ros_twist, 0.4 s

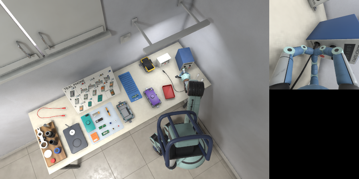R 418 -424 42, 70 -55 -46, -16 -75 64, 1, tips 0 -10 132, 5 3 131, -8 6 133. Base. Camera 47 460 1596, 30 -24 -92, -60 -80 1

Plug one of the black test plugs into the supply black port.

twist: {linear: {x: 0.010, y: -0.003, z: 0.000}, angular: {x: 0.00, y: 0.00, z: 0.00}}
gripper: {position: 0.000}
thumb: {thumb_x: 0.000, thumb_y: 0.000, thumb_z: 0.000}
index: {index_x: 0.000, index_y: 0.000, index_z: 0.000}
middle: {middle_x: 0.000, middle_y: 0.000, middle_z: 0.000}
cmd_vel: {linear: {x: 0.000, y: 0.000}, angular: {z: 0.000}}
